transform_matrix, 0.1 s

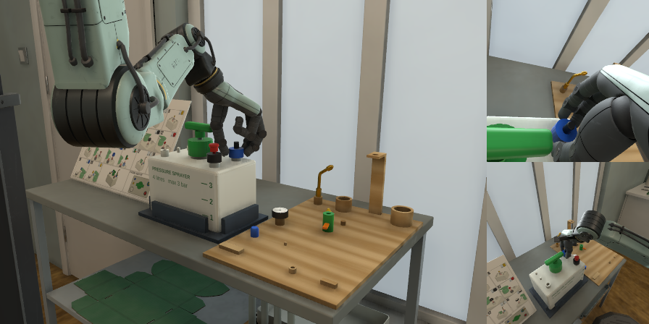R 211 486 180, -5 12 -99, 91 42 0, 32, tips 19 31 148, 31 83 150, 8 82 150, -14 52 67. Base. Camera 301 -458 385, -7 97 -24, 100 7 -1
matrix: -0.421 0.905 -0.052 0.211 0.898 0.424 0.120 0.486 0.131 0.004 -0.991 0.180; gripper: 0.032; thumb: 0.019 0.031 0.148; index: 0.031 0.083 0.150; middle: 0.008 0.082 0.150; ring: -0.014 0.052 0.067
base: 0.000 0.000 0.000

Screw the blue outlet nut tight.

matrix: -0.632 0.770 -0.080 0.211 0.763 0.638 0.103 0.485 0.131 0.004 -0.991 0.180; gripper: 0.033; thumb: 0.020 0.031 0.148; index: 0.031 0.084 0.150; middle: 0.008 0.083 0.150; ring: -0.014 0.051 0.069
